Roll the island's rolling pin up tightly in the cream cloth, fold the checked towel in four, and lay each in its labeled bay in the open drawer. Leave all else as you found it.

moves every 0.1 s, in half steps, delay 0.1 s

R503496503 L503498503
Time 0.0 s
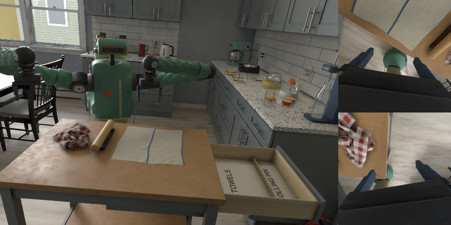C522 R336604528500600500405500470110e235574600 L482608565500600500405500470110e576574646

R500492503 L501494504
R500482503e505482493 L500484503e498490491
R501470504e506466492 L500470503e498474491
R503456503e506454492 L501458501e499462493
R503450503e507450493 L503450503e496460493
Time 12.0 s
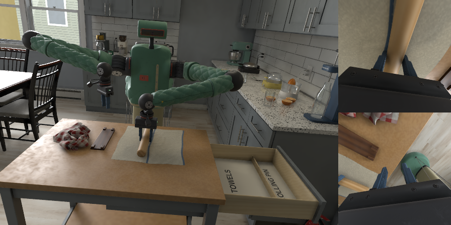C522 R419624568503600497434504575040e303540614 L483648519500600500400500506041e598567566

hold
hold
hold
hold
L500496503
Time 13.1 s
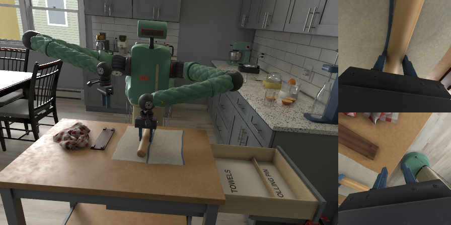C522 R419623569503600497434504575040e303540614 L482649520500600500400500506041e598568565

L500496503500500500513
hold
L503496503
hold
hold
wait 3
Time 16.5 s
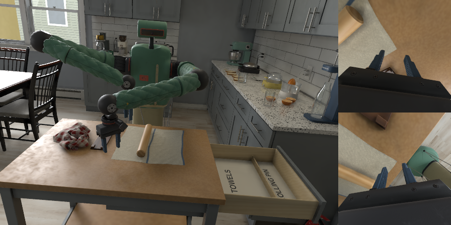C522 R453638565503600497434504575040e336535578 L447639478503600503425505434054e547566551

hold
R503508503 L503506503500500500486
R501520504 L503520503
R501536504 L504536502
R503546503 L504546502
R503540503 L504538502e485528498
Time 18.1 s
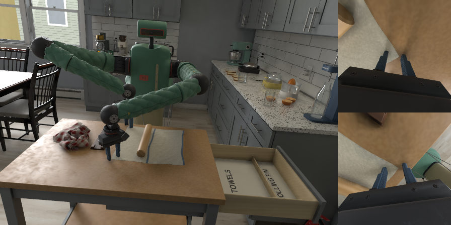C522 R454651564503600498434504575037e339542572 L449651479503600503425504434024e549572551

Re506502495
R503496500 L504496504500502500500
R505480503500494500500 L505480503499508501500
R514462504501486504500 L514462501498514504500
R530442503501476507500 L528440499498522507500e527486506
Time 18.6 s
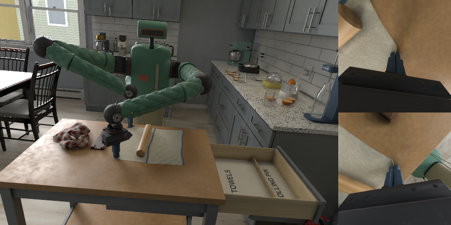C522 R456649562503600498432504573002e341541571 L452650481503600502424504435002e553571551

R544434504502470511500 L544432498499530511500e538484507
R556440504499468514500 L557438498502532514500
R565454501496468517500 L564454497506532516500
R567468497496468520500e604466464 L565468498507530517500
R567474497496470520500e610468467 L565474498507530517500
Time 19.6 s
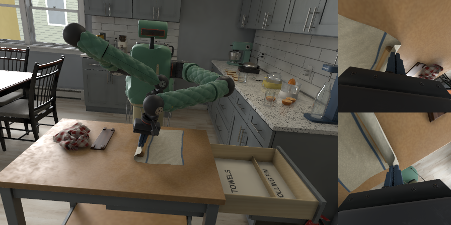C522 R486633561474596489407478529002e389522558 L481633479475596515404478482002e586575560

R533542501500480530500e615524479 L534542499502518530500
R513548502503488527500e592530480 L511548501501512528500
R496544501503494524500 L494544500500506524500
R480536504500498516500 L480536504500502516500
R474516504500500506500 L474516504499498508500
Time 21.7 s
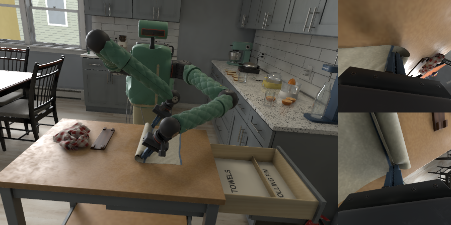C522 R489647561449585485414451515002e415527553 L484647479451585521413451494002e593593563

R497490503 L499492501
R511482504 L510486499
R522468504500502500500 L521476497501498501500
R516446497497510497500e495480510 L531456496507486505500
R495432486494518490500e458468516 L533438498515472508500
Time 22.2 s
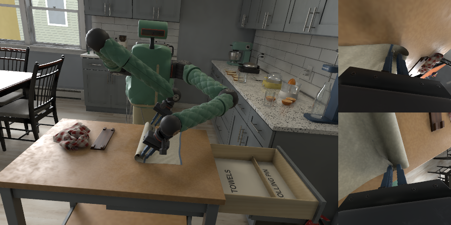C522 R490643561449585485414451515013e416525554 L485644478451585521413451493013e595592564

R449436470491528484500e404472518 L519434507523462511500
R405450456488536481500 L497444521530456513500
R384456447487540479500 L478462551533452513500
R384460447488540481500e350498536 L464478583536454514500e549520531
R390468448490538482500e363504541 L458488604536458516500e552522534
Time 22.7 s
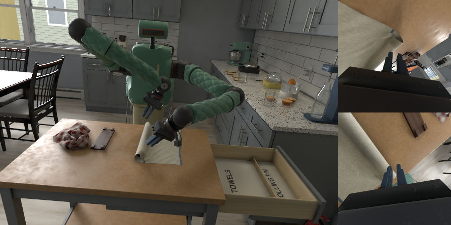C522 R474628551459591490416467543013e387516562 L488630483435574518428449452013e606591570

R390474448491538484500e365516544 L455492612537460518500e549524537
R384484447492536485500e370530546 L453496616539460517500e546526537
R382492444492536485500e379536548 L451498610539460517500e540524534
R382498444494534487500e394540546 L453504589540462518500e528526526
R382498444495534488500e402542546 L458512567544464520500e516532518
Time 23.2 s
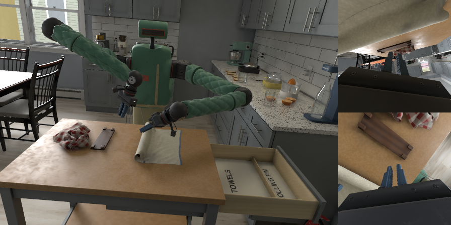C522 R443623536471596495433484573013e349519577 L476628512420558512462465414013e621594581

R382500444495534488500e408546547 L465516536544468520500
R384504445495536486500 L472520514540472518500
R387512445498538486500e410594537 L481516506529480515500
R390520448499540487500e417614530 L490508504516488510500
R388528449499542487500 L496502501508494503500
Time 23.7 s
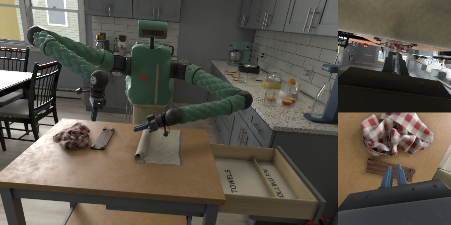C522 R411625521484599500460493592013e321535592 L467633521409541506492497400013e624601584

R393532451499542487500
R400530453499542487500
R409528457501538489500e481530514 L505498503
R433522466501528492500
R457512479499518496500
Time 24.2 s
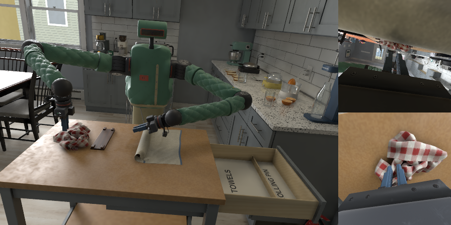C522 R381634507497600505498495600013e306552602 L466634521408539505495500400013e624602585

R481504490499508499500
hold
hold
hold
hold
hold
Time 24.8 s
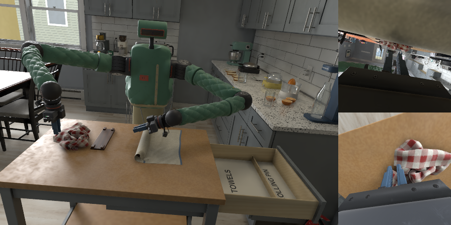C522 R375636504500600505507495600013e305554604 L467634521408539505494500400013e624602585

R503496503 L504498502
L507498502
hold
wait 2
L500504503500500500540
L497514503500500500540
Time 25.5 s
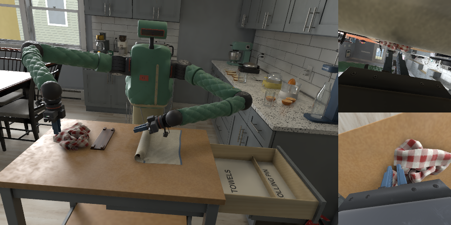C522 R375636504500600505506495600013e305554604 L467634520408539505495500400013e625602585

L497524503500500500540
L497528503500500500540
L500532503499500501537
L504530502
L523512501500500500500
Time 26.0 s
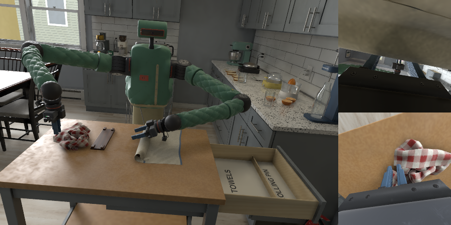C522 R375636504500600505506495600013e305554604 L466641521408539505494500400082e624607585

L547494501
L571486499e533502532
L584484498e539498538
L584482498
L574484499
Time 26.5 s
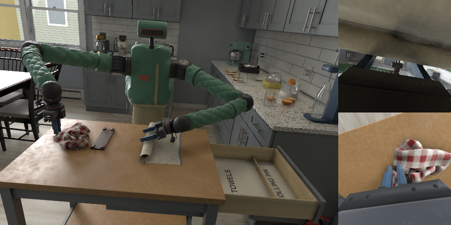C522 R375636504500600505506495600013e305553604 L480640520408539505495500400090e632607593

L552490499
L531490499
L513484502
L493478504
L454494506
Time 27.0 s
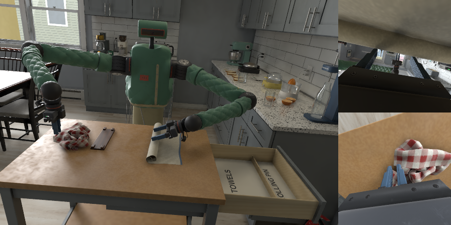C522 R375636504500600505506495600013e305554604 L492637519408539505494500400090e638606599

L426520507e451514450
L442534503e461516462
L479532503e477524483
L518516503e500520506
R504492504 L547494501e517506519
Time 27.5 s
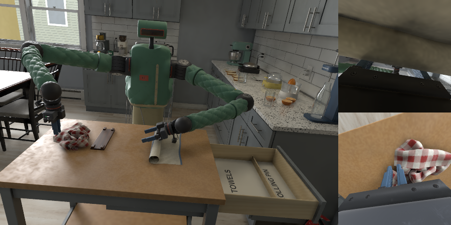C522 R375636503500600505506495600013e305554604 L480643520408539505494500400090e631608593

L569482500e525502528
L581480498e532500536
L582482497e532496536
L571484499
L552486499
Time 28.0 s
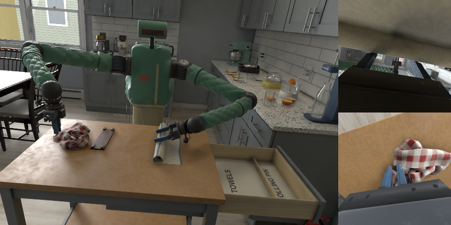C522 R375636504500600505506495600013e305554604 L497640519408539505495500400090e640607602

L531488499
L511482501
L493478501
L453496504
L423522507
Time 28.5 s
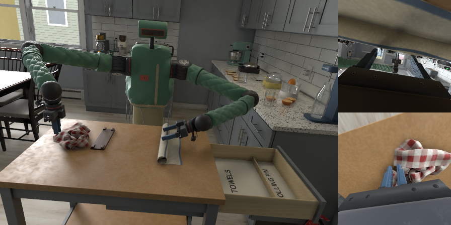C522 R375636504500600505506495600013e305554604 L504636518408539505494500400090e643605606

L442536506e464522462
L479534503
L518514503
L547494501
L571488499
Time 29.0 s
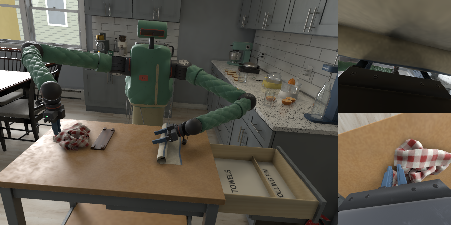C522 R375636504500600505506495600013e305554604 L494642519408539505494500400090e639608601

L584484498e528496534
L585484497e528490534
L575484498
L555488499
L533490501
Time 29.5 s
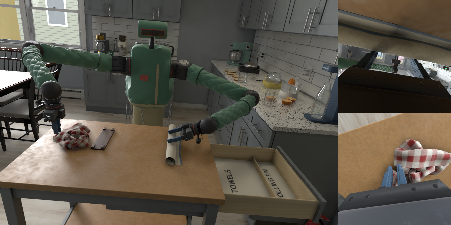C522 R375636504500600505506495600013e305554604 L514639518408539505495500400090e647606611

L511482501
L494478502
L454496506
L424520508
L437534505e467520460
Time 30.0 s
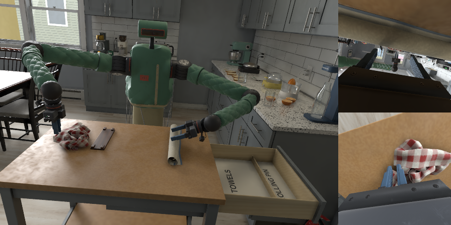C522 R375636504500600505506495600013e305554604 L514636518408539505494500400090e647605611

L479534503
L517516501
L547496501
L572486500
L585484497
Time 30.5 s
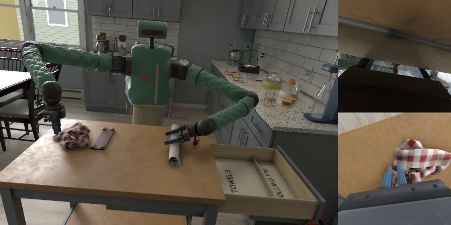C522 R375636504500600505506495600013e305554604 L510642518408539505494500400090e645607609

L584484495e521492530
L575484498e516488521
L555488499
L534488499
L514480501
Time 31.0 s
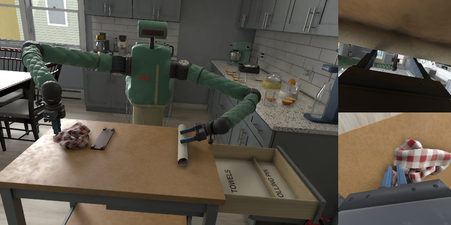C522 R375636504500600505506495600013e305554604 L529638517408539505495500400090e652604618

L507472502
L501478501
hold
hold
hold
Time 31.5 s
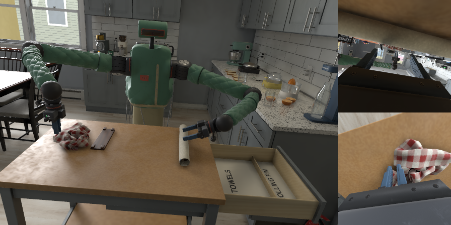C522 R375636504500600505506495600013e305554604 L531634517408539505494500400090e652603619

R501498501500500500527 L498480504500500500460
R500500503 L485466508499500496460
R500502503 L448468519495502486460
R500504503 L409476530490504477475e472466447
R499506501 L387482535488506471500e463450431
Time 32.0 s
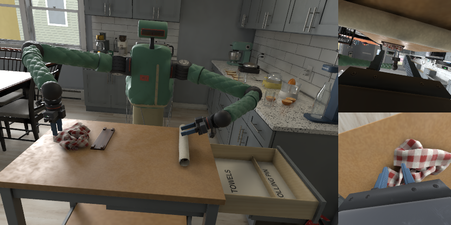C522 R376636504500600505506495600040e305554604 L526629519410544505494499400046e652600617

R499506501 L381484538486506467500
R500504503 L380488539486506467500
R501498501 L380486539489506470500
L380490539490506471500e414436403
L380492539490506471500e407432404
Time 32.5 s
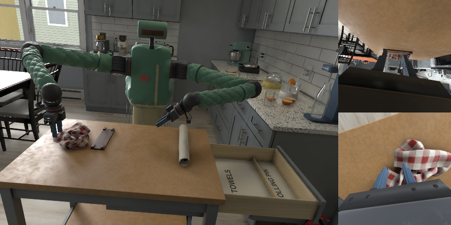C522 R375638504500600505506495600040e305555603 L494626528427568503487491401040e639584597

L383494539492506473500e397436407
L381498541493506474500e381440408
L380498539493506474500e372442413
L381496538492508475500e362444419
L384500538492508475500e354448429
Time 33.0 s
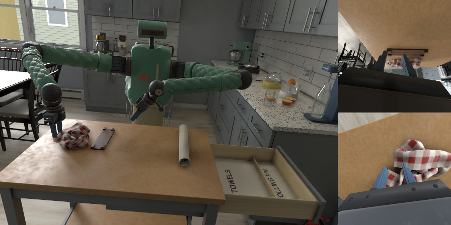C522 R375639504500600505506495600040e305554603 L460626539447585502478488403040e610565573

L383504539493508474500e341450435
L383512539495508473500e331456444
L384520538493508471500e326466454
L387528538493508471500e319476465
L389530537495510470500e319486476
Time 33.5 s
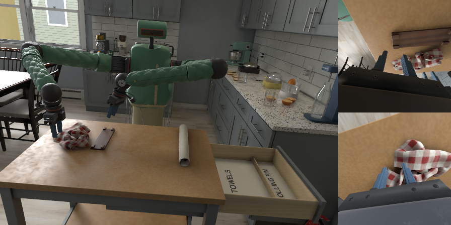C522 R375639504500600505506495600040e305554603 L427629548470596499467489406040e567550557

L393530536495510470500e317492489
L402528534495508473500e331500499
L429518525496506480500e374504505
L458510516497504487500e420512504
L483502507e457516500
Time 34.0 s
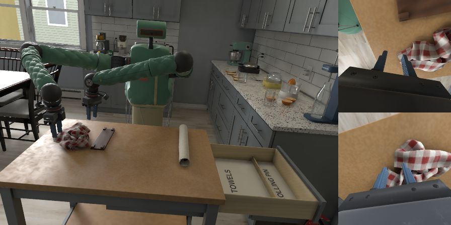C522 R375639504500600505506495600040e305554603 L400638557496600497458496409040e524545556

L498500504e483514499
hold
hold
hold
hold
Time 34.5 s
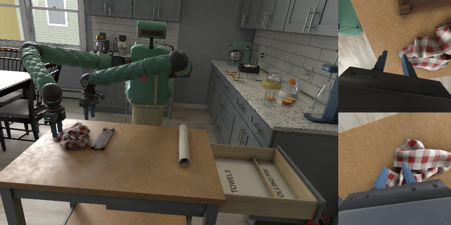C522 R375638504500600505506495600040e305554603 L397638558498600496457496410040e519545556

hold
R501496504
hold
hold
R501496501
hold
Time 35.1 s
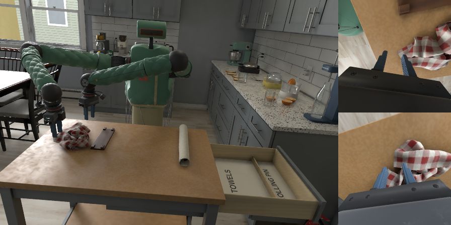C522 R375638504500600505506495600040e305554603 L397638558498600496457496410040e519545556

R503502503 L501504501
R501512504 L503518503
R500526503 L501534504
R498542504e499542487 L500548503
R498544504e499544487 L496542493
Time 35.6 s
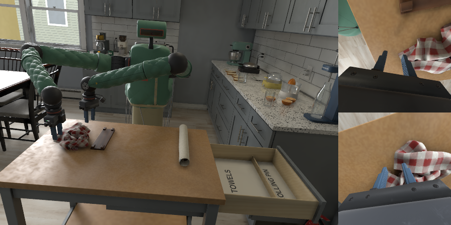C522 R375643504500600505506495600040e305556603 L397645558498600496457496410040e518548556

R498534504 L493526483
R503516503 L494510484
R503508503 L499504493
L503502500
hold
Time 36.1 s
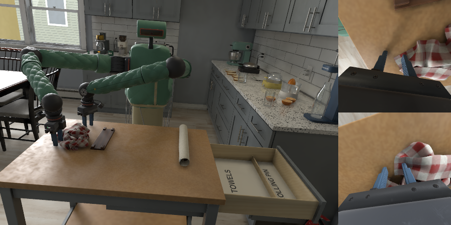C522 R374651504500600505506495600040e304561602 L396651555498600496457496410040e516553555

hold
R500500500500500500460 L502500506500502500460
R500500497 L504500507
R500500497 L504500507
R500500497 L502500506
hold
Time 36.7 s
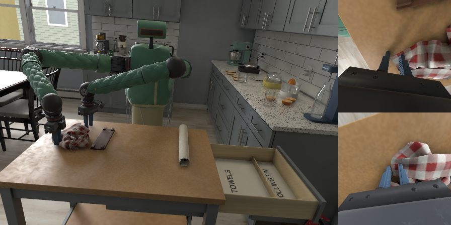C522 R374651504500600505506495600011e304562602 L396651555498600496456496410014e516553555

R501498501 L503496503
R501486501 L503486503
R501470501 L501470501
R503446503 L501446501e497478505
R503430503 L503432503
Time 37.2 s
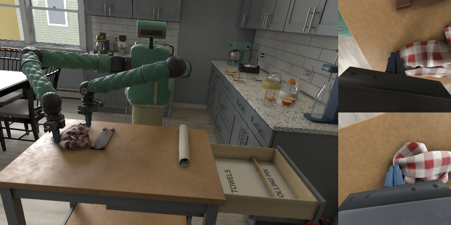C522 R374648503500600505506495600001e304561602 L396648555498600496456496410002e517551555

R503438503 L502440506
R503460503 L503460503
R501480501 L501482499
L500494500
hold
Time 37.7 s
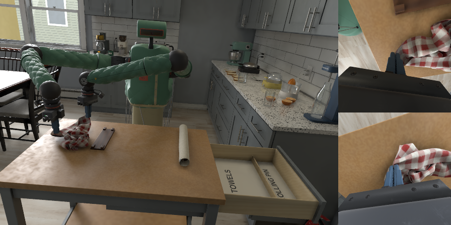C522 R374636504500600505506495600001e304558604 L396636556498600496456496410002e519544556

hold
hold
hold
R503496503
R504496502e509498486
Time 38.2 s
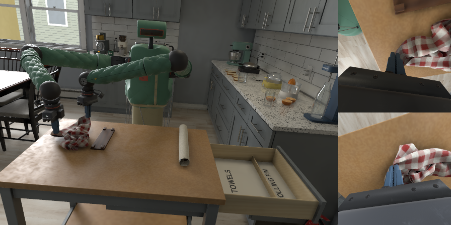C522 R374636504500600505506495600001e304558604 L396636556498600496456496410002e519544556

Re509498486
hold
hold
R503478500499500499500 L506478498
R506456498499500496500 L512456492500498503500
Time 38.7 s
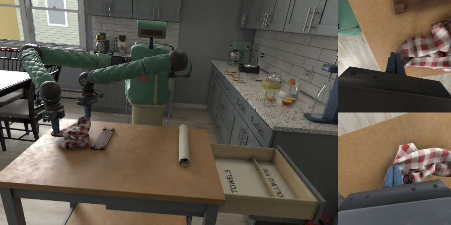C522 R375636503500600505506495600001e304557604 L396636556498600496456496410002e519544556

R513424494499498493500 L521424481501498507500
R518398490499496493500e513474491 L527396473501498510500e546472504
R521384487498496491500e515466490 L532380469501496510500e548466509
R519376486499496490500e516470488 L533374468501496510500e548470509
R516376485499498490500e518472484 L530376468502498511500e545474508
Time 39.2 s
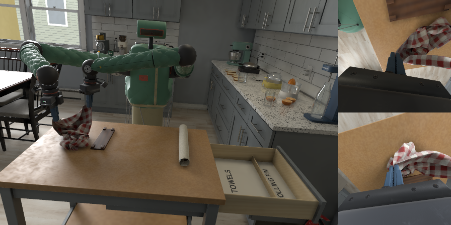C522 R378615501507600503504496600001e305551605 L401614549492600496458493409002e531536558

R518376484498498489500e521468484 L531374465502498511500
R518376484498496489500e524468482 L532374467501496510500
R518380487499496490500e527470476 L532374469501496510500
R521376487499496490500e530466476 L532372467501496510500
R521374487498496489500e533464474 L532372467502496511500
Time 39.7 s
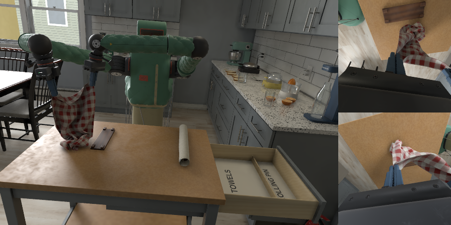C522 R382582496517599502501498600001e309542603 L410580540482598498462491408002e545525562

R519378486498496489500e534464475 L533376468502498511500
R519378486498496489500 L533376468501498510500
R522380483496496490500 L536376463501496510500
R525384480498496489500 L544380456501496513500
R534398478498496489500e553466461 L557396450501496513500e519494507
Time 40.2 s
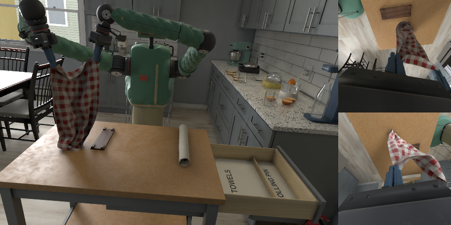C522 R387548491527596501497500600001e317531599 L419546529472596499466489407002e553518567

R543410473497496487500e555468460 L570408441501496513500e524498506
R551428471497496487500e554478455 L582426433503496513500e528514499
R553450466497496487500 L590448426503496513500e533526492
R555472465497496487500 L594472422503496513500e537536491
R557486465497498487500 L599486418501498513500e536540489
